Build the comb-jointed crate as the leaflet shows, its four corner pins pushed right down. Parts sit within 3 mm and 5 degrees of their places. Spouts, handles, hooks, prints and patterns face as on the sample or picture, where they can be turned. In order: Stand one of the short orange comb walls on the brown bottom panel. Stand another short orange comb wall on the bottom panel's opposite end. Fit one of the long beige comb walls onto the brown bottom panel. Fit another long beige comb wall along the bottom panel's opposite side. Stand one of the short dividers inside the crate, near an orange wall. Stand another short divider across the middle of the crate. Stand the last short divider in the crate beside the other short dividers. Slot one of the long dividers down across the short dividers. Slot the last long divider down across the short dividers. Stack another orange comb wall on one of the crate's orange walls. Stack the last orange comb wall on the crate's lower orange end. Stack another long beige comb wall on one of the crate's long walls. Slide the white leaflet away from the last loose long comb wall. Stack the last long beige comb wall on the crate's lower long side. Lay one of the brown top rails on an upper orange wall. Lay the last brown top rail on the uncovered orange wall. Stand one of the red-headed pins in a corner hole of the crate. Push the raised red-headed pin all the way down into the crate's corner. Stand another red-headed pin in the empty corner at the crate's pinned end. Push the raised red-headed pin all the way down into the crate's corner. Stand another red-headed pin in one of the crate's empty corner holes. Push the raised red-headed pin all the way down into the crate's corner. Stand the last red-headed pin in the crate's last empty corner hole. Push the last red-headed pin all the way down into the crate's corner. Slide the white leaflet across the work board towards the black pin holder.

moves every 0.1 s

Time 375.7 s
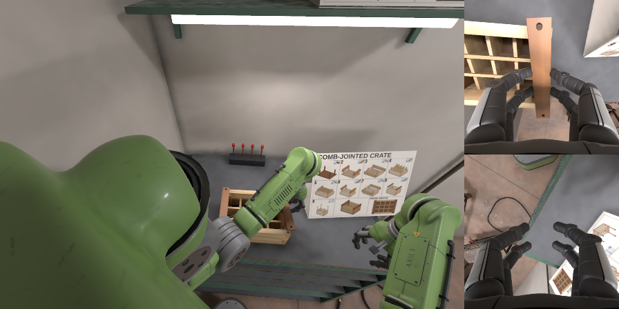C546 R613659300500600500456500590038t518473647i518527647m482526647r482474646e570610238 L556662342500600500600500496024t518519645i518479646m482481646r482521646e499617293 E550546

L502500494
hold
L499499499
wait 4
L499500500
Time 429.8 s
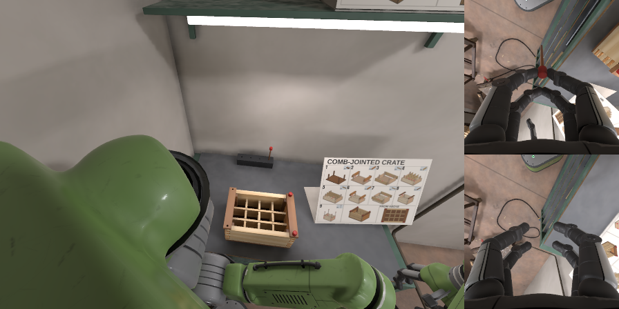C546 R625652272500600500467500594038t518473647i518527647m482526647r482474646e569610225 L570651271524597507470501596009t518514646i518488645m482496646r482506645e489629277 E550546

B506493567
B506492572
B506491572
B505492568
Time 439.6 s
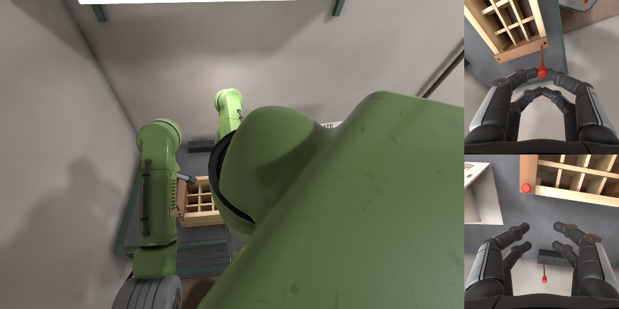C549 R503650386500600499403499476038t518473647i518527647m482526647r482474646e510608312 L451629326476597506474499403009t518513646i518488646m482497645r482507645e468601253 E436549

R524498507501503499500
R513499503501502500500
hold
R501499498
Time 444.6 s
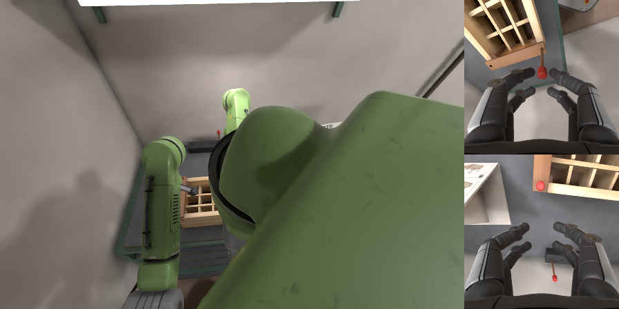C549 R507651387500600500402500478038t518473647i518527647m482526647r482474646e512609313 L451639324476597506474499403021t518519647i518481646m482482647r482518646e469609249 E436549

L501491498
L500487498
L500486494
L499487490
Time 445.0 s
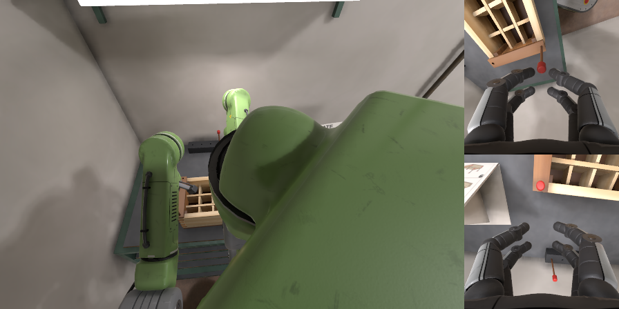C549 R507651387500600500402500478038t518473647i518527647m482526647r482474646e512609313 L451635323476597506474499403021t518519646i518481646m482481646r482518646e468606249 E436549

L499493488
L498499488
L499506492
L500511496
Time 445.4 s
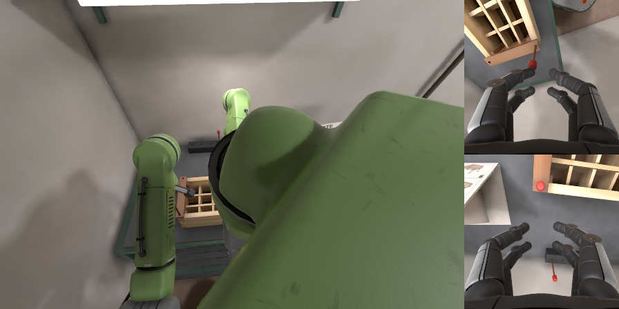C549 R507651387500600500402500478038t518473647i518527647m482526647r482474646e512609313 L450633320476597506474500403021t518519646i518481646m482481646r482518646e468606246 E436549

L500517498
L500521498i500498501
L500522498i500497502
L500521498
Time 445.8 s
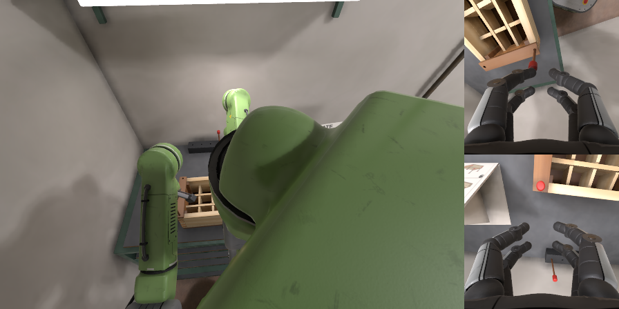C549 R507651388500600500402500478038t518473647i518527647m482526647r482474646e512609313 L450640319476597506474500403019t518519646i518483645m482481646r482518646e468612245 E436549

L500518498i500496503
L500515498
Li500496502
Li500496502
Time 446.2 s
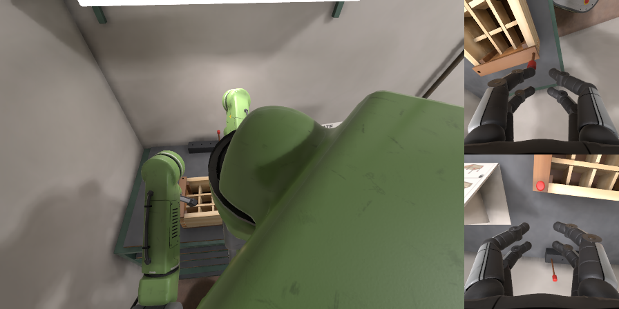C549 R507651388500600500402500478038t518473647i518527647m482526647r482474646e512609313 L450646319476597506474500403021t518519646i518482647m482481646r482518646e468616244 E436549

hold
hold
L501506499i500497501
L501511499
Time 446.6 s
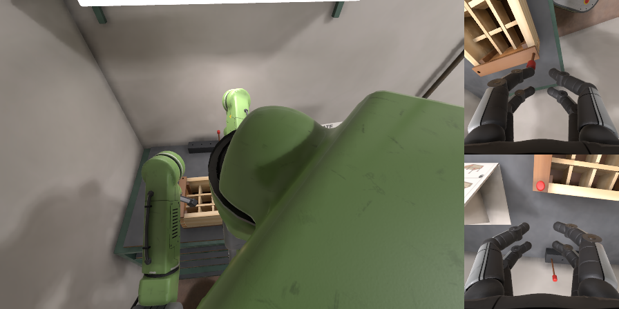C549 R507651388500600500402500478038t518473647i518527647m482526647r482474646e512609313 L450647319476597506474500403022t518519646i518481647m482481646r482518646e468616244 E436549

L501515499
L500518498
L500519498
L500517498
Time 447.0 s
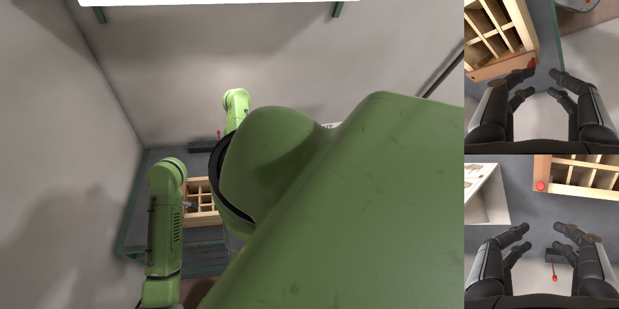C549 R507651388500600500402500478038t518473647i518527647m482526647r482474646e512609313 L450653319476597506474500403022t518519646i518481647m482481646r482518646e468620243 E436549

L501514498i500497500
L501511498
L501508499
L500507499
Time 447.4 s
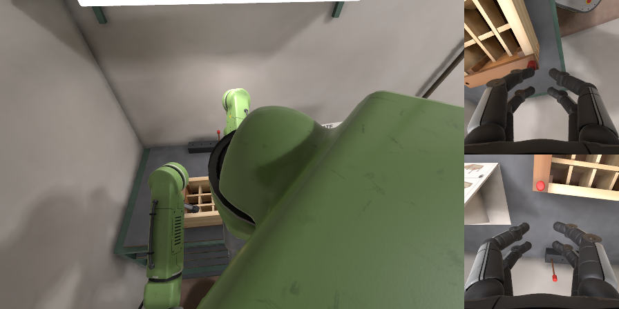C549 R507651388500600500402500478038t518473647i518527647m482526647r482474646e512609313 L450658319476597506474500403021t518519646i518481646m482481646r482518646e468622243 E436549

Li500497502
hold
Li500496503
Li500495503
R500499500t500503500i500497500m500497500r500502500
R498499504501500500500t500505500i500494500m500495500r500504500 L501500497i500494503
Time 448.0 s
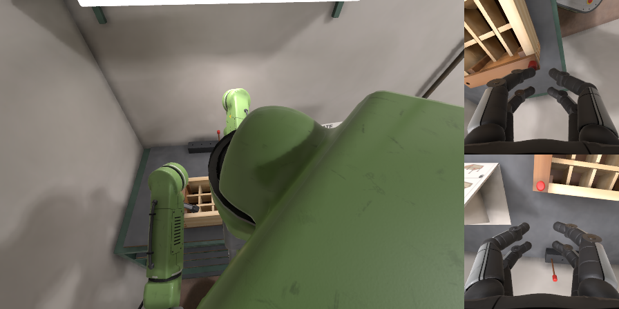C549 R507651388500600500402500478036t518474647i518526647m482526647r482474646e512609314 L450658320477597507474500403020t518519646i518482645m482481646r482518646e468622243 E436549

R495499510502500500500t500505500r500504500 L501494497
R491499520505500501500t500502499i500497499m500497499 L500486499499500501500i500495503
R487499528507499501500t500508497i500488496m500489496r500511497 L500479500i500500501
R484499536508499502500t500502500i500497500m500498500r500501500 L501475499i500503499
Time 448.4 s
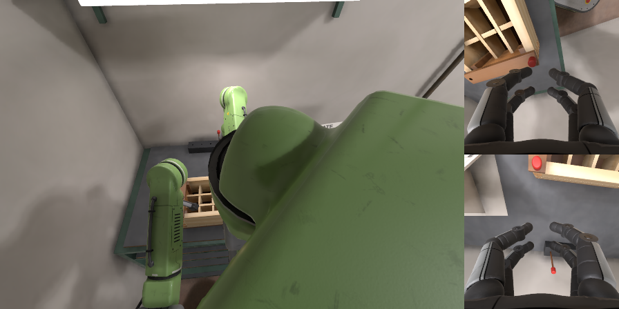C549 R504651396499600506402500478023t518480646i518519646m482519645r482480646e511611319 L450653319476597505474499403026t518519646i518477649m482481646r482518646e468619243 E436549

R482499542510499502500t500505499i500493498m500494499r500506498 L501476498i500504498
R481499545511499502500t500496502i500505502m500505502r500496502 L501485498
R479499546511499503500
R480499546511500503500
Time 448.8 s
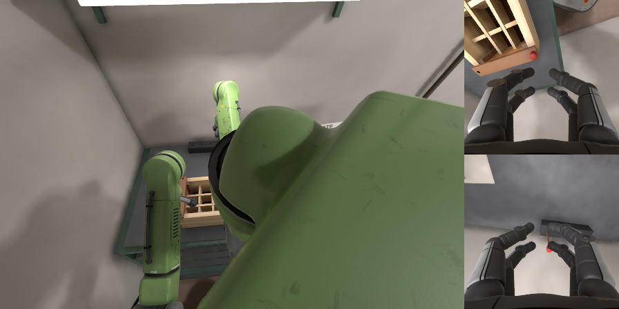C549 R496651415496598518403500476022t518480647i518518646m482519646r482480646e508612330 L450646319476597505474499403022t518519646i518481647m482481646r482518646e468616244 E436549

R480500545511500503500t500499500
R482502539510499502500
R486504532509499502500i500501500
R491506521507500502500
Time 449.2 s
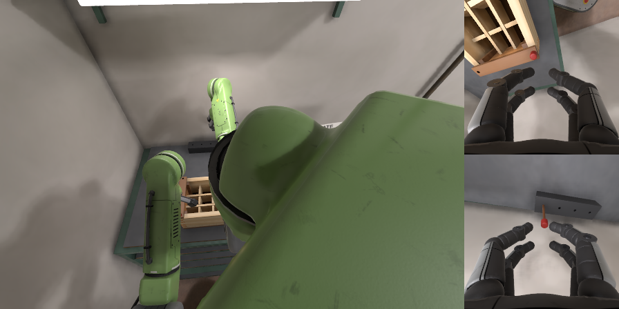C549 R488652433493595530403501476025t518479647i518520647m482521646r482479647e505610339 L450647319476597505474499403022t518519646i518481647m482481646r482518646e468616244 E436549

R495507511
R498504504503500501500
hold
hold
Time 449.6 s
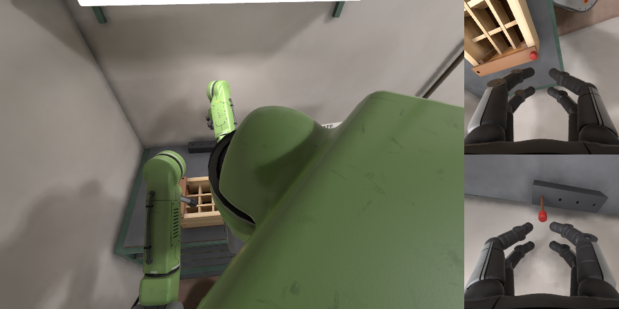C549 R487654437492594534403500476026t518479647i518521647m482521646r482479647e504611340 L450647319476597505474499403022t518519646i518481647m482481646r482518646e468616244 E436549

hold
hold
hold
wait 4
R499505498500500499500
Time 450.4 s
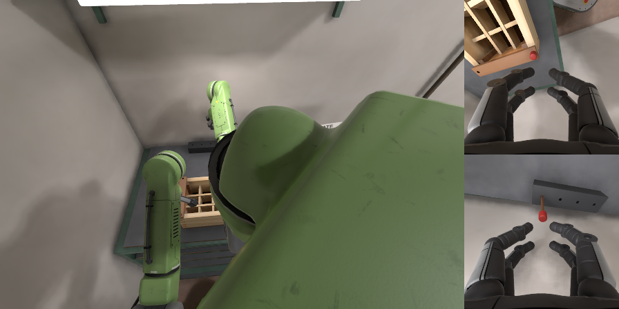C549 R487654437492594534403501476026t518479647i518521647m482521646r482479647e504611340 L450647319476597505474499403022t518519646i518481647m482481646r482518646e468616244 E436549

R498512497
R499514497
R500512498
hold
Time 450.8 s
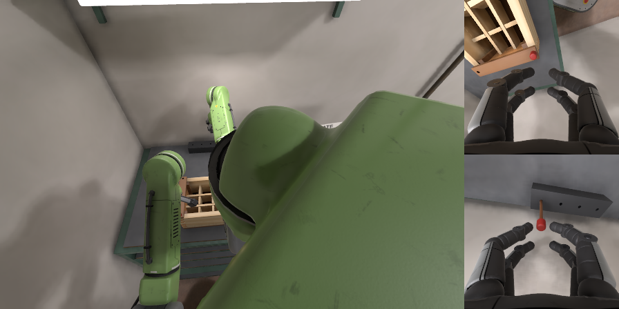C549 R486660436493594534403501476026t518479647i518521647m482521646r482479647e504613339 L450647319476597505474499403022t518519646i518481647m482481646r482518646e468616244 E436549

R501501498
R501499498
hold
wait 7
Rt500505500i500495500m500496500r500506500
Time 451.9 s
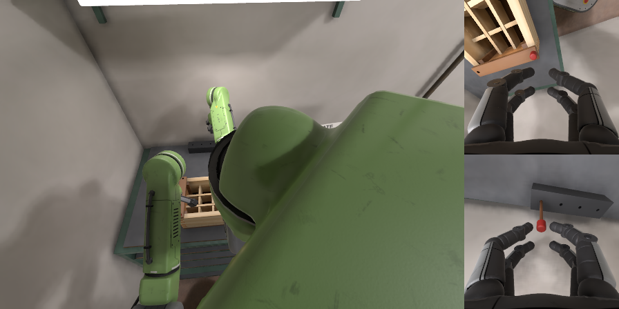C549 R486660436493594534403501476026t518479647i518521647m482521646r482479647e504613339 L450647319476597505474499403022t518519646i518481647m482481646r482518646e468616244 E436549

hold
R500499499t500505500i500495500m500495500r500506500
Rt500505500i500495500m500495500r500506500
Rt500505500i500495500m500496500r500506500
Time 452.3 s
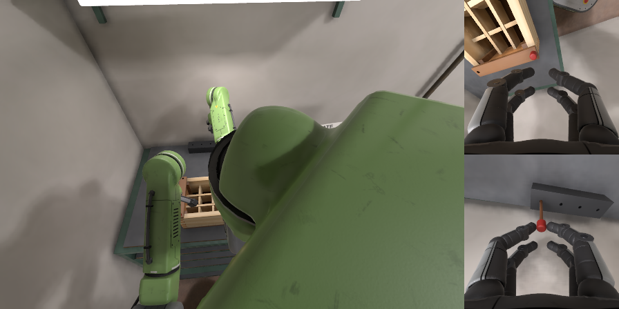C549 R486661436493594534403501476014t518485647i518515647m482516646r482486647e504613339 L450647319476597505474499403022t518519646i518481647m482481646r482518646e468616244 E436549

Rt500505500i500494500m500495500r500506500
Rt500499499i500500499m500495500r500506499
Rt500499499i500500499m500495500r500506499
Rm500495500r500505500
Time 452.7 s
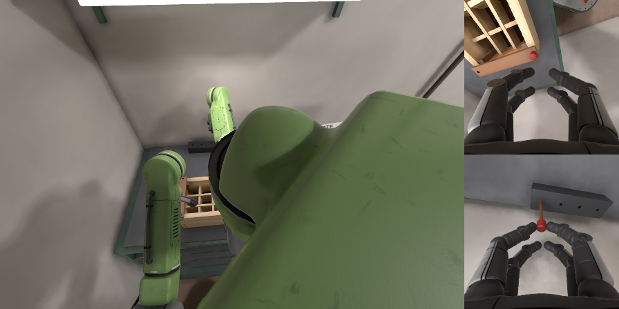C549 R486660436493594534403501476014t518485647i518515647m482510647r482493646e504613339 L450647319476597505474499403022t518519646i518481647m482481646r482518646e468616244 E436549

Rm500495500
Rm500495500
Rt500505498i500491497m500492496r500508496
Rt500512495i500481492m500483491r500518490
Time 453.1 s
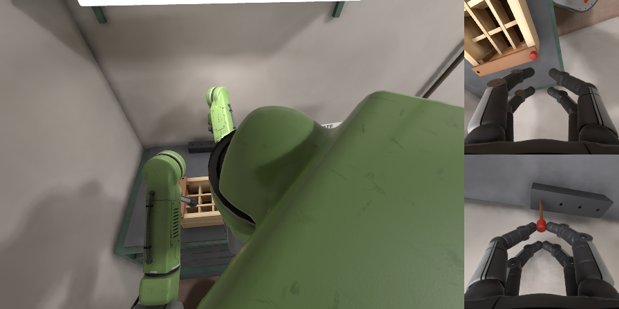C549 R486661436493594534403501476011t518486646i518514646m482507647r482495647e504613339 L450647319476597505474499403022t518519646i518481647m482481646r482518646e468616244 E436549

Rt500518492i500474487m500475485r500526484
Rm500476486
hold
Rt500517492
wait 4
R501498498
hold
hold
hold
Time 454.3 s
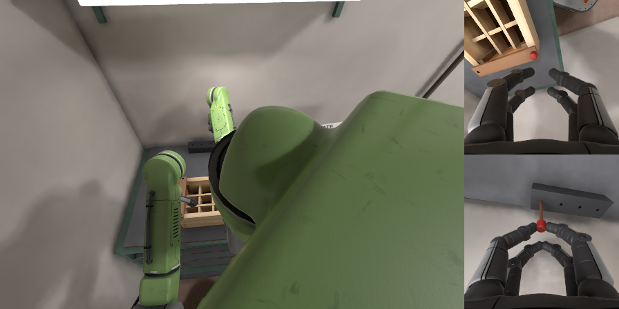C549 R486660436493594534403501476009t518487646i518513646m482506646r482496646e504613339 L450647319476597505474499403022t518519646i518481647m482481646r482518646e468616244 E436549

R500493498 L495500496500499498500
R500485498 L489501492499498496500
R500474498e500496503 L480503486499498492500e486493493
R499465496e499499504 L472505482498497489500e481490490
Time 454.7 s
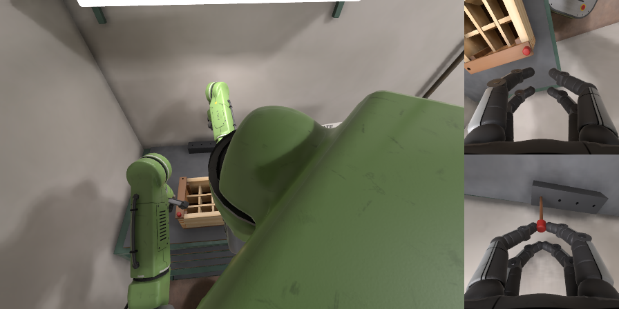C550 R486654436493594535403501476009t518487646i518513646m482506646r482496646e504613339 L444648315484599503476499403022t518519646i518481647m482481646r482518646e465615242 E436549

R496459489500498500500e499500505 L469506479498496488500e479490490
R491460479499497500500e498501503 L470506480498496489500e480491492
R485468467499495500500e497501501 L477503485499497491500e484492494
R481479458499494500500 L485502490499498494500
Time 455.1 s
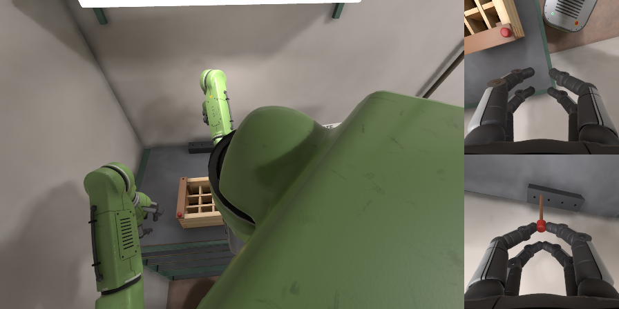C549 R482640429491594534404501472009t518487646i518513646m482506646r482496646e503615339 L434651309498600501481500402022t518519646i518481647m482481646r482518646e457612238 E436549

R479486453500493500500 L494501494
R478488451499493500500 L499500496
R477489451499493500500
R477490451499493500500
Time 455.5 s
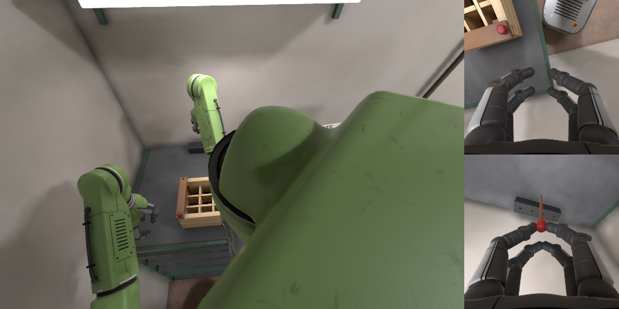C549 R471635407487593533408501462009t518487646i518513646m482506646r482496646e500619327 L433651308500600500482500402022t518519646i518481647m482481646r482518646e456612238 E436549

R477490451499493500500
R477490452498493500500
R477490452498493500500
R477490451499493500500
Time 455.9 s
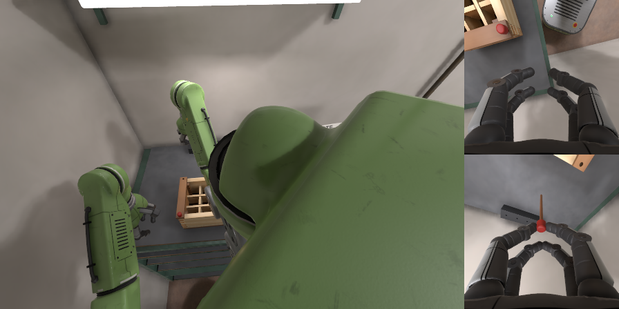C549 R462630387484594531412501453009t518487646i518513646m482506646r482496646e499620316 L433651308500600500482500402022t518519646i518481647m482481646r482518646e456612238 E436549

R477490451499492500500
R478491452499492500500
R481494457499494500500
R484499463499495500500
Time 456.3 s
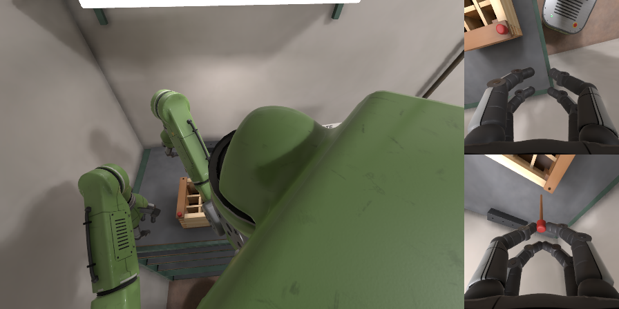C549 R453627369481594529417501445009t518487646i518513646m482506646r482496646e499619305 L433651308500600500482500402022t518519646i518481647m482481646r482518646e456612238 E436549

R488504474499496500500
R493506485
R498505493499499500500
hold
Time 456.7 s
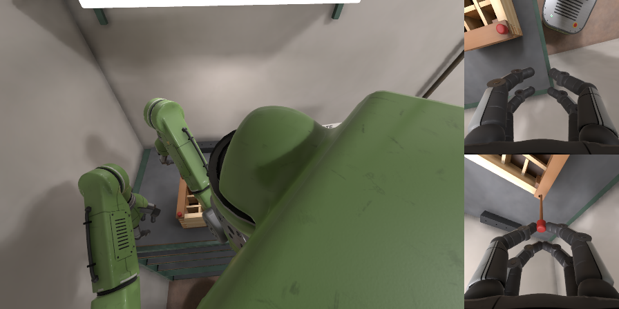C549 R450630364480594528418500442009t518487646i518513646m482506646r482496646e499621301 L433651308500600500482500402022t518519646i518481647m482481646r482518646e456612238 E436549

hold
hold
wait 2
R500499499
hold
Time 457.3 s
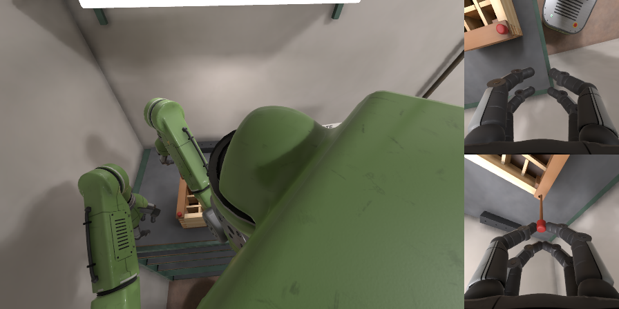C549 R450630364480594528418500442009t518487646i518513646m482506646r482496646e499621301 L433651308500600500482500402022t518519646i518481647m482481646r482518646e456612238 E436549

L500499499
hold
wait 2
R501497498 L500498498
hold
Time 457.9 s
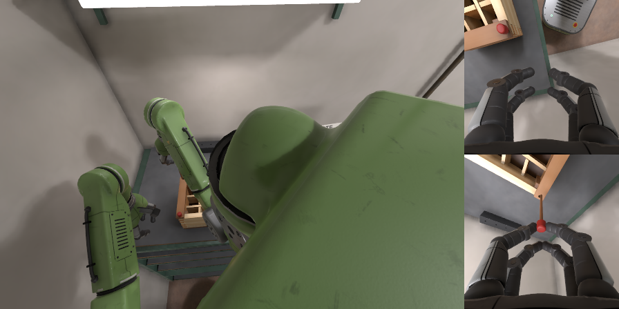C549 R450629364480594528418500442009t518487646i518513646m482506646r482496646e499620301 L432651308500600500482500402022t518519646i518481647m482481646r482518646e456611238 E436549

hold
hold
hold
R500503503501500500500 L501501499
R499506506
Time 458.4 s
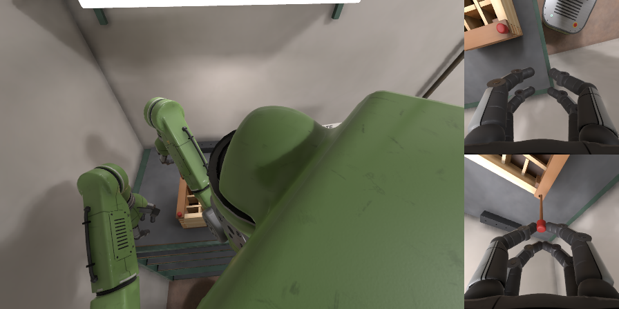C549 R450630365480594528418500442009t518487646i518513646m482506646r482496646e499621301 L432651308500600500482500402022t518519646i518481647m482481646r482518646e456611239 E436549

R499505505
R500503502
R500503499 L500499498
R500503498
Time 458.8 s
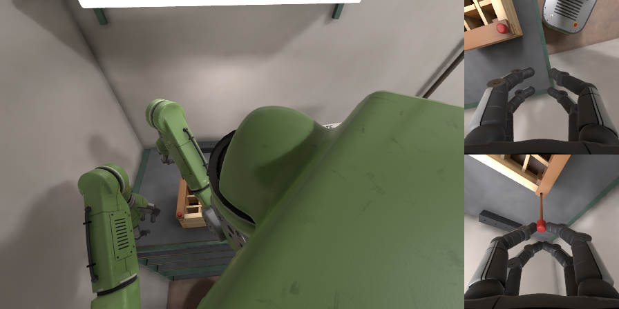C549 R449632366481594528418500442009t518487646i518513646m482506646r482496646e499623302 L432651308500600500482500402022t518519646i518481647m482481646r482518646e456612238 E436549

R501503498
R501504498
R501505499
R500506499
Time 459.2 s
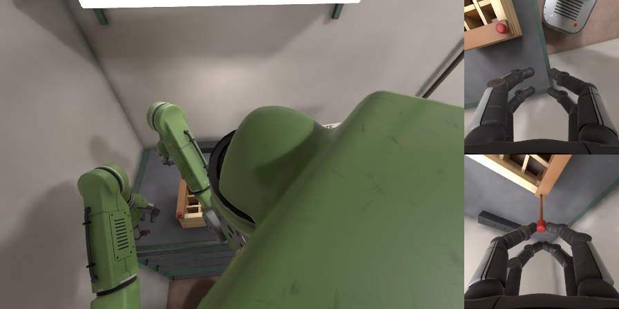C549 R449634366480594528419500442009t518487646i518513646m482506646r482496646e499624302 L432651308500600500482500402022t518519646i518481647m482481646r482518646e456612239 E436549

R500507499
R500509498
R501510498
R501510499
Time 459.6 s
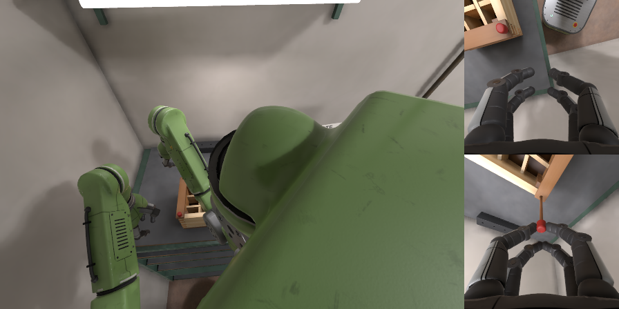C549 R449637366480594528419500442009t518487646i518513646m482506646r482496646e499627302 L432651308500600500482500402022t518519646i518481647m482481646r482518646e456612239 E436549

R500509499
R500506499
hold
hold
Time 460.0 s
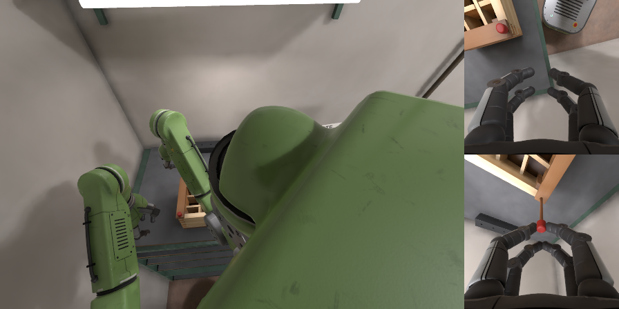C549 R449640367480594528418500442009t518487646i518513646m482506646r482496646e499628301 L432651308500600500482500402022t518519646i518481647m482481646r482518646e456612239 E436549

R501501498
hold
R501499498t500513494i500482492m500482490r500519490 L501497499
Rt500505498i500494498m500493497r500507497
R500499499t500499500i500501500m500501500r500499500
Rt500499500i500501500m500501500r500499500 L500500498
